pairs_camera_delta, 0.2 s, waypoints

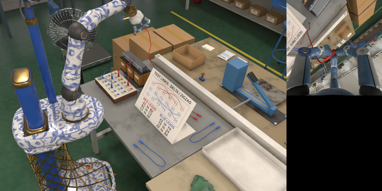R 0 -422 1768, 40 35 85, 48 -87 13, 11, tips 0 -16 132, 12 7 132, -10 6 131. Base. Camera 1359, 1 -76 -65

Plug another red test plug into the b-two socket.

position x=+0 y=+0 z=+0 grip=-11 thumb thumb_x=+0 thumb_y=+4 thumb_z=-3 index index_x=+0 index_y=-2 index_z=+0 middle middle_x=+1 middle_y=-3 middle_z=-1 | base forward=+0 left=+0 turn_left=+0.0
